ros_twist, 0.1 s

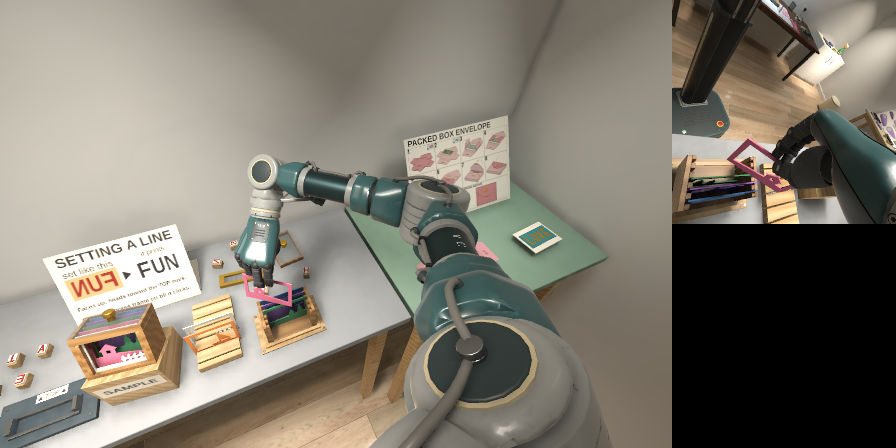R 473 -243 218, 1 14 -99, -58 81 11, 0, tips 15 41 125, 23 55 125, 7 54 126, -11 43 56, -22 42 51. Base. Camera 109 -65 776, 47 -51 -72, -74 -68 0

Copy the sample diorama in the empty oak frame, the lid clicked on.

twist: {linear: {x: -0.067, y: -0.052, z: -0.007}, angular: {x: 0.03, y: -0.02, z: 1.16}}
gripper: {position: 0.000}
thumb: {thumb_x: 0.000, thumb_y: 0.000, thumb_z: 0.000}
index: {index_x: 0.000, index_y: 0.000, index_z: 0.000}
middle: {middle_x: 0.000, middle_y: 0.000, middle_z: 0.000}
ring: {ring_x: 0.000, ring_y: 0.000, ring_z: 0.000}
little: {little_x: 0.000, little_y: 0.000, little_z: 0.000}
cmd_vel: {linear: {x: 0.000, y: 0.000}, angular: {z: 0.00}}
